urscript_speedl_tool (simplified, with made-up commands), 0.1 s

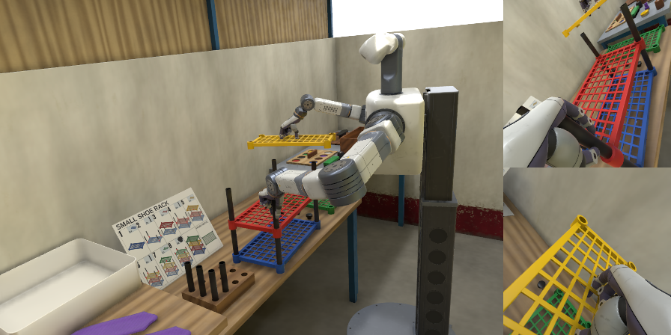R 147 497 1982, 0 100 -1, -95 0 31, 34, tips 15 11 124, 15 75 125, 6 45 63, -10 43 56, -22 42 51. L 31 598 1324, -4 98 17, 24 17 -96, 18, tips 15 -29 124, 24 -62 125, 6 -62 126, -10 -40 66, -21 -39 59. Base. Camera 848, -3 30 95, 100 10 0

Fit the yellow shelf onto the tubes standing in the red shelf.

right: speedl(in_tool([0.000, 0.000, 0.000, 0.00, 0.00, 0.00]), a=5)
right: rq_move(206)
right: set_thumb([0.000, 0.000, 0.000])
right: set_index([0.000, 0.000, 0.000])
right: set_middle([0.000, 0.000, 0.000])
right: set_ring([0.000, 0.000, 0.000])
right: set_little([0.000, 0.000, 0.000])
left: speedl(in_tool([-0.006, -0.011, -0.014, 0.09, 0.01, 0.00]), a=5)
left: rq_move(211)
left: set_thumb([0.000, 0.000, 0.000])
left: set_index([0.000, 0.000, 0.000])
left: set_middle([-0.010, 0.005, -0.007])
left: set_ring([0.000, 0.000, 0.000])
left: set_little([0.000, 0.000, 0.000])
set_base([0.000, 0.000, 0.00])
